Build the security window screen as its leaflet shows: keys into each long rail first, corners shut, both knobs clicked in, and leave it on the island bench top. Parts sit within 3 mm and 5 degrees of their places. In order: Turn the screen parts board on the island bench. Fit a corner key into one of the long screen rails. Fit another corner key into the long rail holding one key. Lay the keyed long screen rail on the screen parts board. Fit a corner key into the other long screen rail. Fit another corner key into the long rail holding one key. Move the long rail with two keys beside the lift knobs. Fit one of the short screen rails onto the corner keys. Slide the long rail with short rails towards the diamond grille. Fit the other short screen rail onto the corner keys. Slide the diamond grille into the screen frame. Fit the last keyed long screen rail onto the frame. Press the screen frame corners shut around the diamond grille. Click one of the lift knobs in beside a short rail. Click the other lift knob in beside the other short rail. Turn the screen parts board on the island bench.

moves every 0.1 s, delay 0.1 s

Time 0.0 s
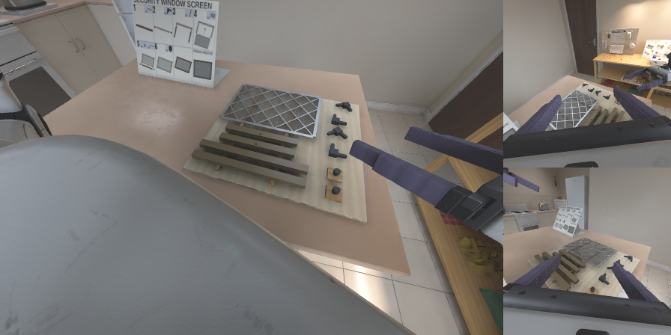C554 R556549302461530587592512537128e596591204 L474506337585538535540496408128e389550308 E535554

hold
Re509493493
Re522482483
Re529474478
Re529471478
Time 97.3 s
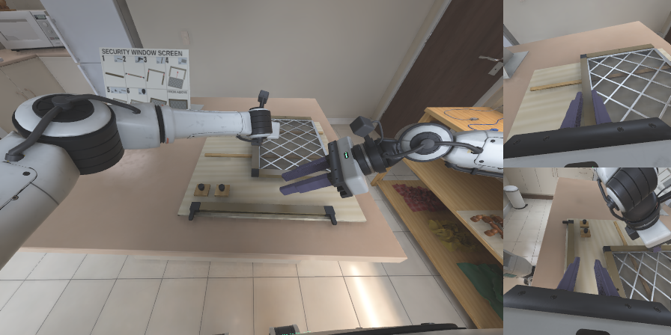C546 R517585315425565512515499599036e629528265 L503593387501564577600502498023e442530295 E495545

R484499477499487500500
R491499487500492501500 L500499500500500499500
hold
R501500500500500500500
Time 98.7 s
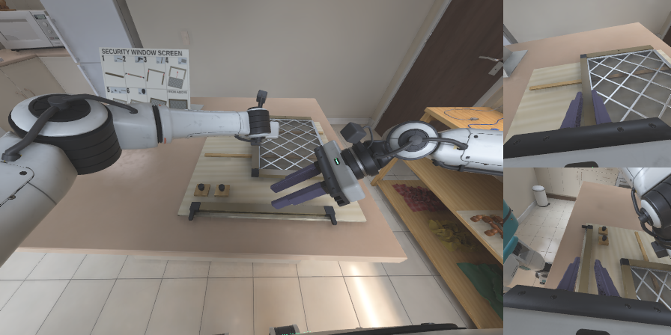C546 R513584309424564502503500600036e627528268 L503593387501564577600501498023e442530295 E495545

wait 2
R493509500e495498508
R486517501e490497516
R484521502 L500499500
R485520502
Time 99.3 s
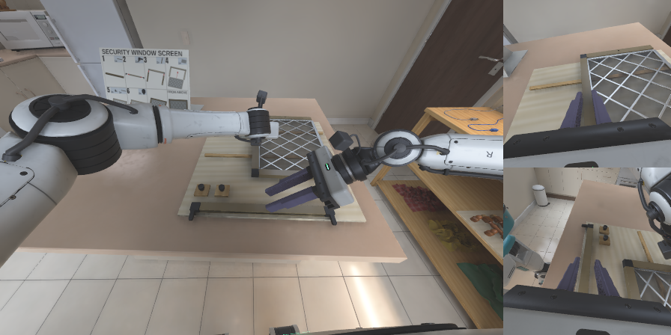C546 R509589309424564502503500600036e625528272 L503593387501564577600501498023e442531295 E495545

R489515501
R493510500
R497505500
hold
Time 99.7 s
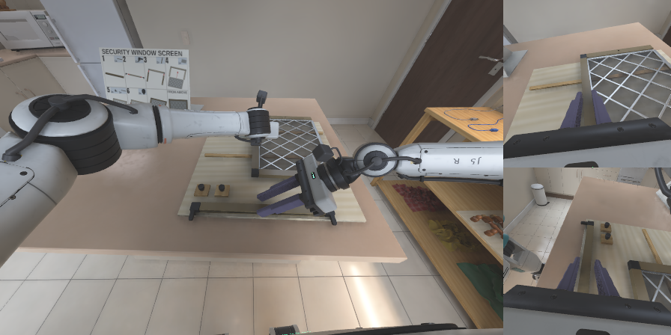C546 R505596309424564502503500600036e621529278 L503593387501564577600501498023e441530295 E495545

R500500500
R500500500500500500464
hold
hold
hold
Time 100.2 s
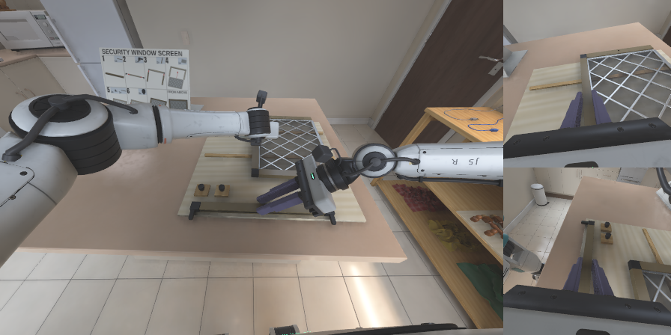C546 R504596310424564502503500600023e621529278 L503593387501564577600501498023e441531295 E495545

hold
hold
R500491499
R502482500500501500500 L501499500
R511474504500504500500
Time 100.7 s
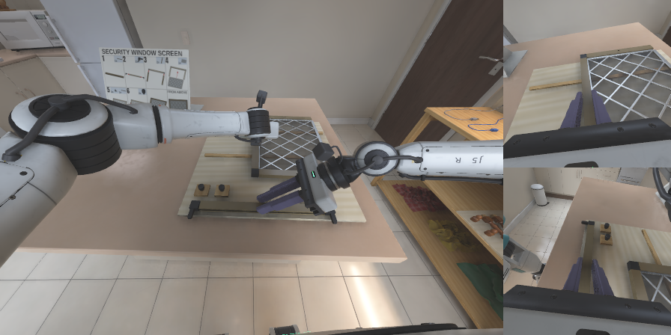C546 R505593309424564502503500600023e621528277 L503593387501564577600501497023e441530295 E495545

R523472509500508500500 L502499499
R538481514500513500500
R548493517500516500500 L503499499
R553499519500517500500 L503499499
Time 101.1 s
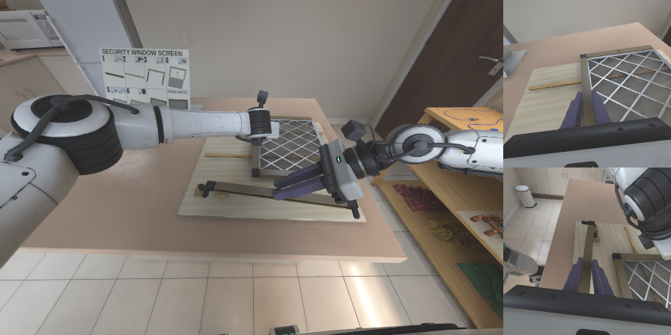C546 R517584314425565514519500598023e628527267 L503593387501564577600501498023e442531295 E495545

R554500519500518500500 L503499499
R554500520500519500500 L502499499
R554500521500519500500 L503499498
R552500526500520499500 L503499498
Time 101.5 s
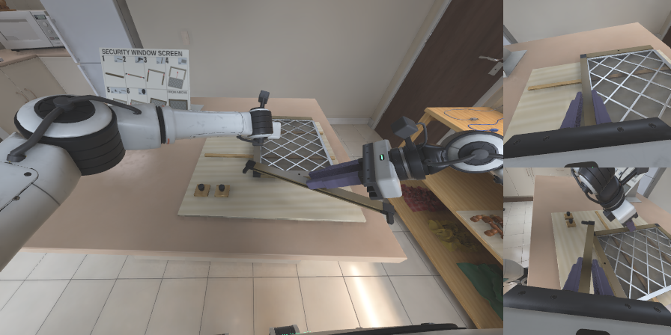C546 R541584323431564534545500589023e636534246 L504593387501564577600501498023e443531295 E495545

R549501531500522499500 L503499499
R542502541500524500500 L502499500
R534502549501526500500 L502499499
R530502552500527499500 L502499499
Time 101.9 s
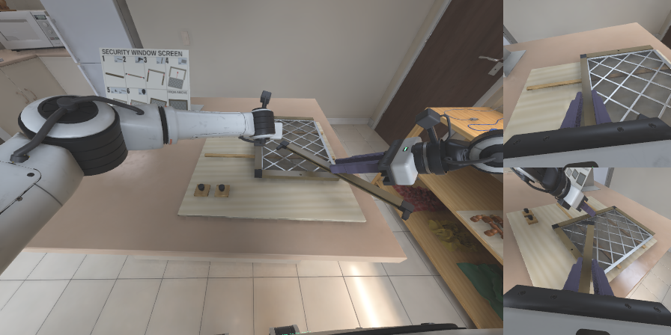C546 R563585342450565558576500565023e637536240 L506593386501564577600501498023e444531295 E495545

R528501553500527499500 L502499499
R528501553501527500500 L502499499
R528501553501527500500e487482539 L502499499
R527502551501527500500e483480543 L502499499
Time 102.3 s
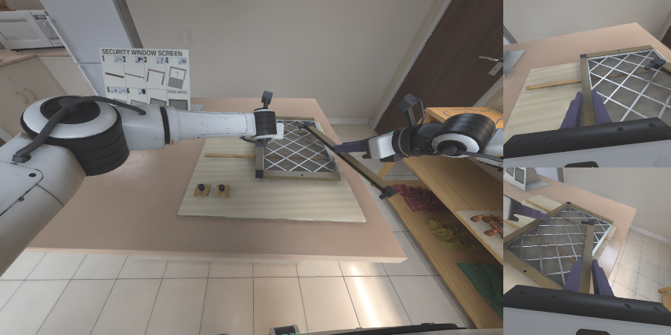C546 R573586362474565571594501534023e635533251 L506593386501564577600501498023e444531295 E495545

R526502549501525499500 L502499500
R519512538501519499500 L502499500
R511518527501512500500
R503519515 L502499499
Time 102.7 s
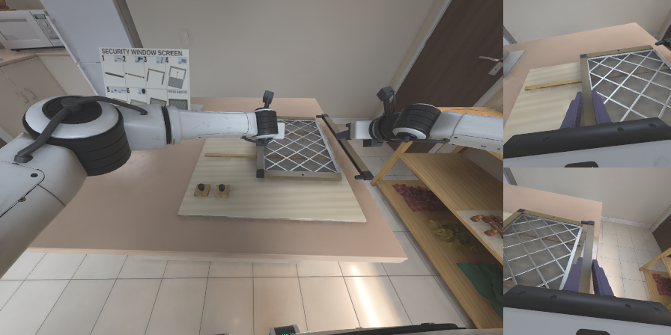C546 R583589381499565576600500502023e627527268 L507593386501564577600501498023e445531295 E495545

R498516506500501500500
R497509501
L500499499
R499500499
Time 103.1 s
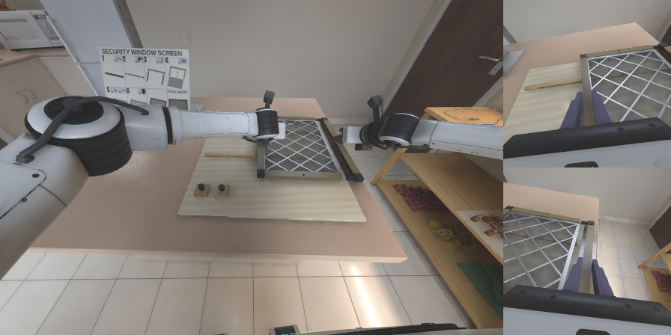C546 R583595384500564577600500499023e624529273 L508593386501564577600501498023e445531295 E495545

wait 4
R500499499
hold
hold
hold
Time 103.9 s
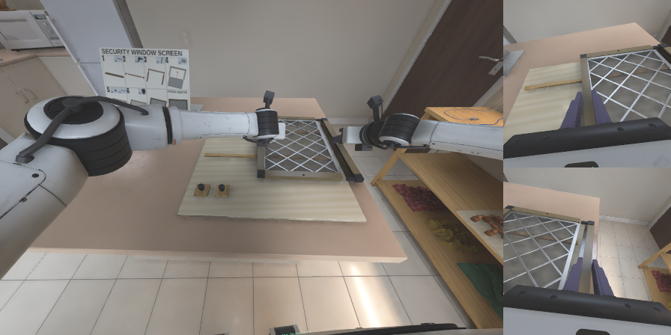C546 R583595384500565576600500499023e624529273 L508593386501564577600501498023e445531295 E495545

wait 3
R499499500
R497498501
R496498501
R495499500
R495500500
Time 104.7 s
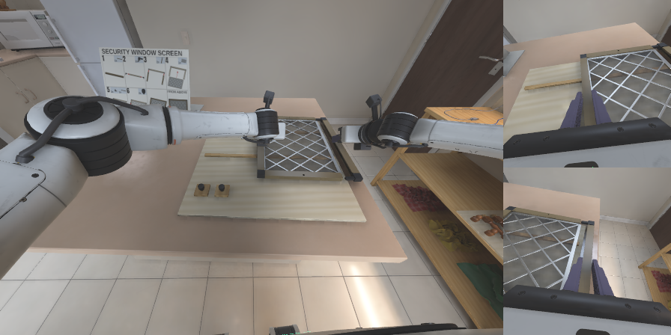C546 R582594384500565576600500499023e624529274 L508593386501564577600501498023e445531295 E495545

R496500500
R497498500
R497497500
R498499501
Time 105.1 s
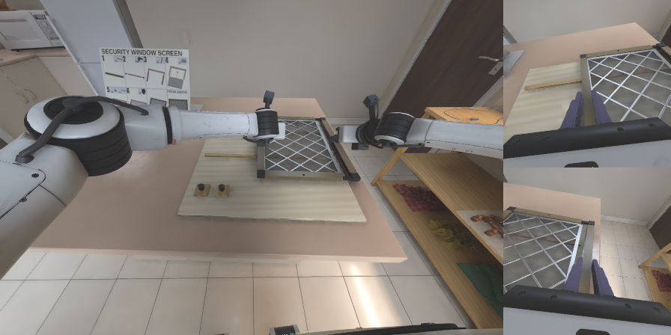C546 R581594384501565576600500499023e623529275 L507593386501564577600501498023e445531295 E495545

R499503502
hold
hold
hold
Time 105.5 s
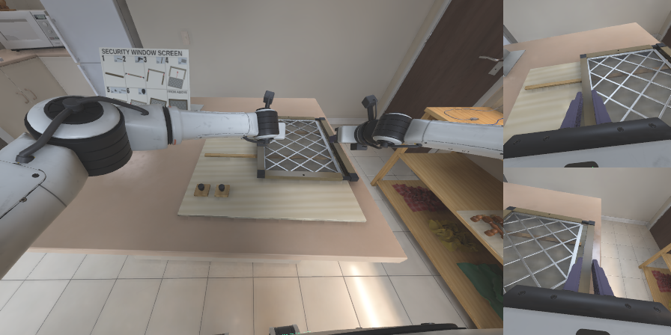C546 R580595385501564576600500499023e623529276 L507593386501564577600501498023e445531295 E495545

R500499500
hold
R497499500e498496502
R495499500
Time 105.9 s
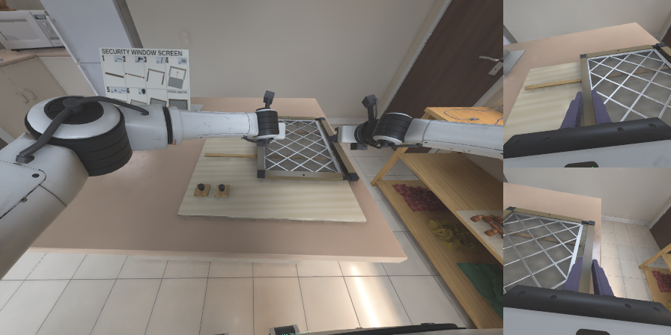C546 R580595385501564576600500499023e623529276 L507593386501564577600501498023e445531295 E495545

R494498500
R495497500
R496498500
R496499500
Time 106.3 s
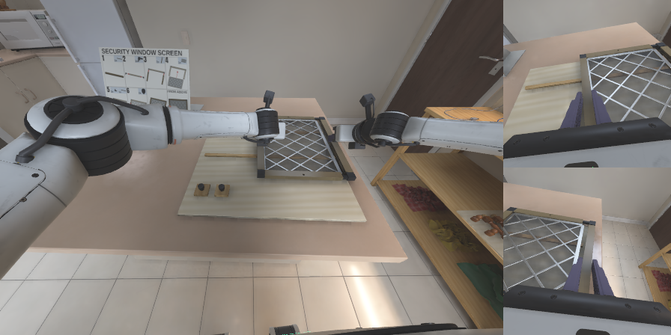C546 R579594385501565576600500498023e621528277 L507593386501564577600501498023e445531295 E495545

hold
hold
hold
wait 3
R502500500501497500500
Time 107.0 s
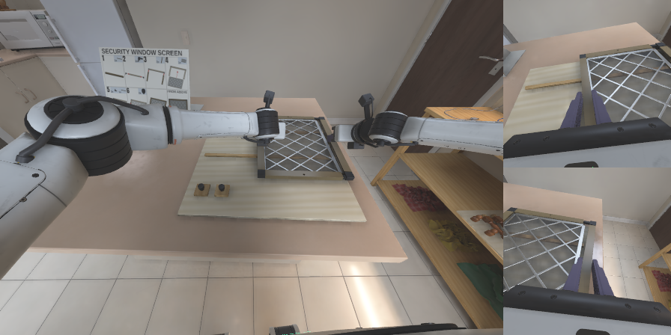C546 R578594385501565576600500498023e621528277 L507593386501564577600501498023e445531295 E495545

R506500500
R508500500500497500500
R508500500500497500500
R508500500500497500500
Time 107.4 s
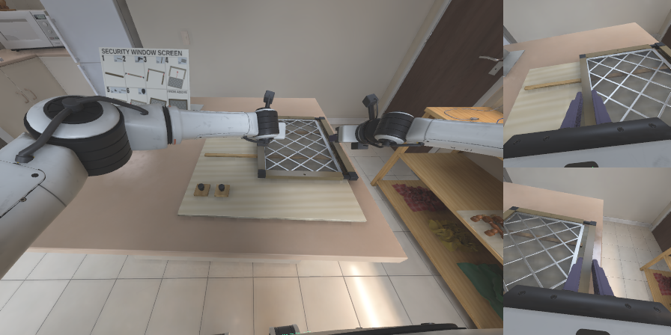C546 R580595385498564577600500502023e623528275 L508593386501564577600501498023e445531295 E495545

R508500500500498500500
hold
R501500500
hold
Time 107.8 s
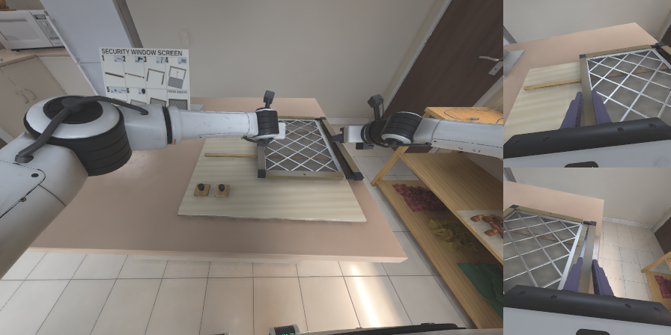C546 R583595385496564577600500505023e624529273 L508593386501564577600501498023e445531295 E495545

hold
hold
R500499500
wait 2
R499499499
R498499498
R497499499
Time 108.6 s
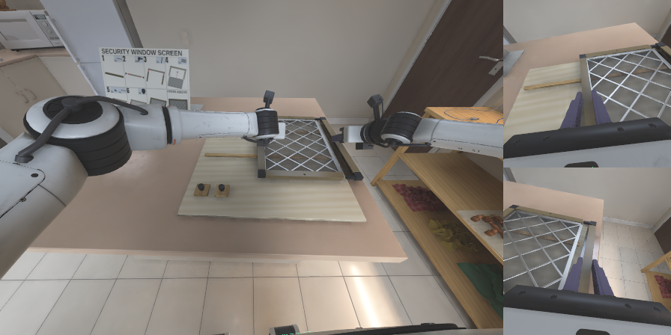C546 R582595385496564577600500505023e624529274 L508593386502564577600501498023e445531295 E495545

R496499499
R496499500
R496499500
R497498500
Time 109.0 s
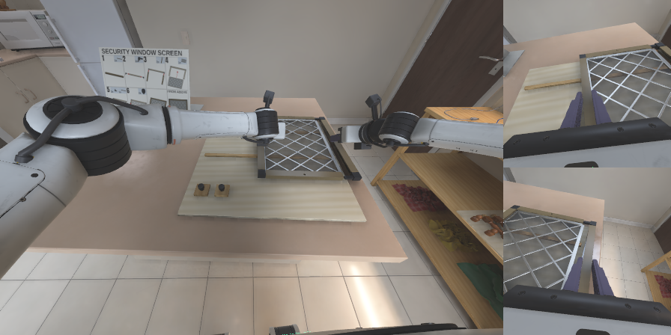C546 R581595385497564577600500505023e624529274 L507593386501564577600501498023e445531295 E495545

R497497500
R498499500
R500502501
hold
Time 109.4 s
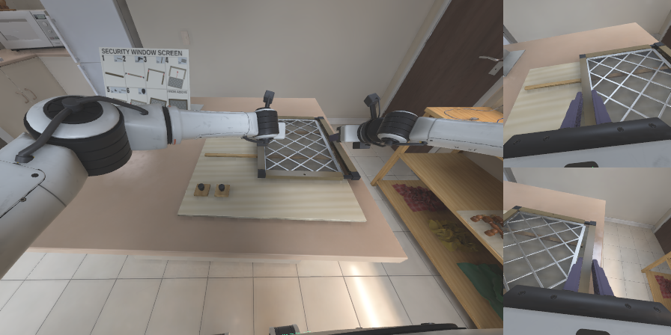C546 R580594385496564577600500505023e623529275 L507593386501564577600501498023e445531295 E495545

hold
hold
R499500499
R498500499
R496500500
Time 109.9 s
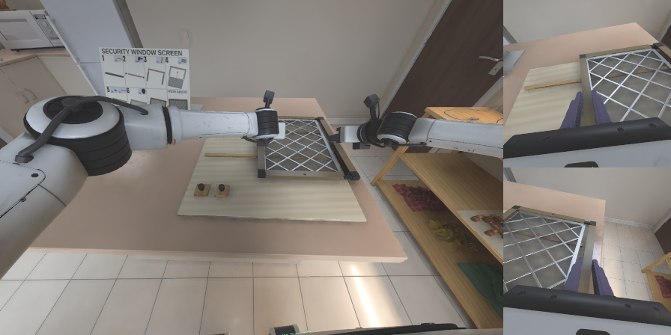C546 R580595385496564577600500505023e623529275 L507593386501564577600501498023e445531295 E495545

R495499500
R496498500
R497497499
R497498499
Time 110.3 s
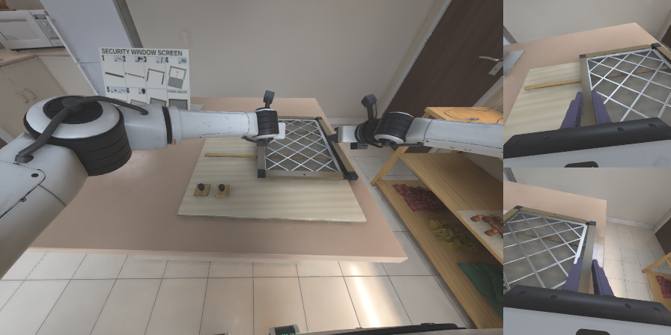C546 R578595386496564577600500505023e623529276 L508593386501564577600501498023e445531295 E495545

R498500500
R498500500
hold
hold
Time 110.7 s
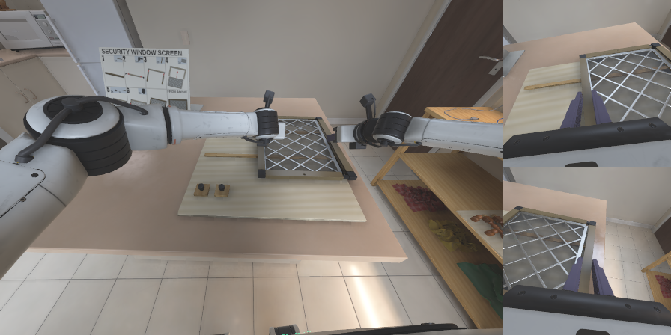C546 R578594385497564577600500504023e622529276 L507593386501564577600501498023e445531295 E495545

hold
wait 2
R500499500500500500500 L504499500
R502499500501501500500 L507498500
R502499500501501500500 L508498499
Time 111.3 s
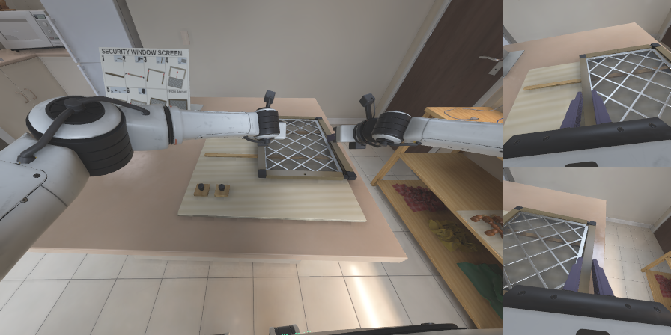C546 R578594386498564577600499504023e622529276 L509593386501564577600501498023e446531295 E495545

L505499500
R501500499 L503499500
R501501500 L502499500
R500502500
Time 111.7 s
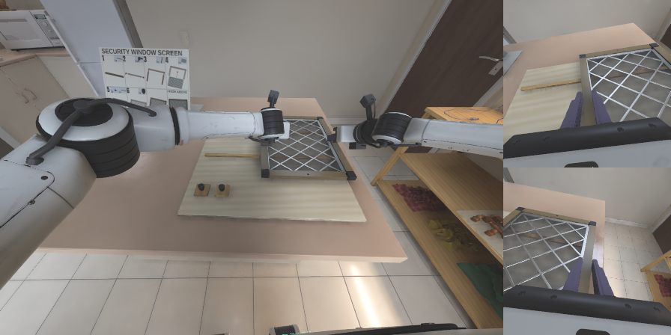C546 R578595385498564577600499503023e622529276 L511593386501564577600501498023e448531295 E495545

R500502499 L502499499
R500502499 L504499499
L506499499
R500501500 L507499499
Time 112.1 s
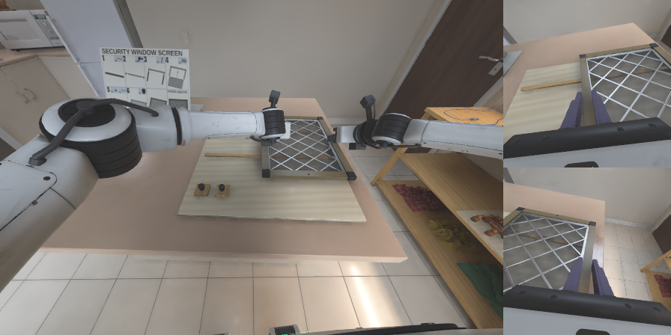C546 R578595386498563577600500503023e623529276 L511593386501564577600501498023e449532295 E495545

L507499499
R499500500
hold
hold
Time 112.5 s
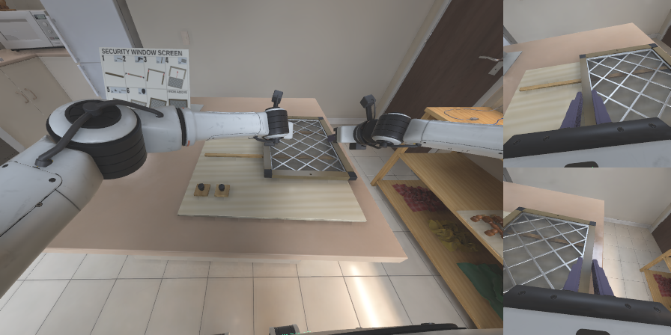C546 R579595386499564577600499502023e622529276 L512593386500564577600502498023e451532294 E495545

R498496500e498495502 L502499500
R497493501 L501498500
R496490501 L500498500500500500500
R496490501 L498498499
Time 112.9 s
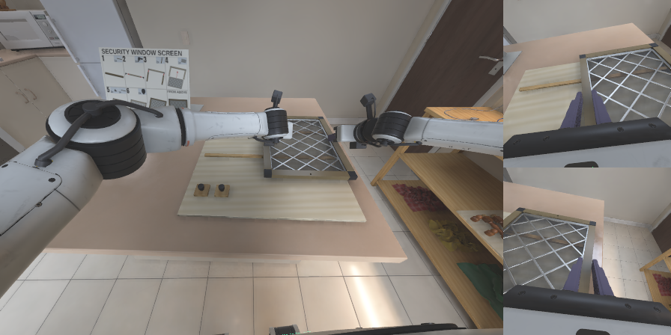C546 R579594386499564577600499502023e622528276 L512593386501564577600501498023e451532294 E495545

R490492498 L492498496
R483495494 L485498494
R478497491 L480498493500501499500
R477497490500500500500 L479498492500502499500
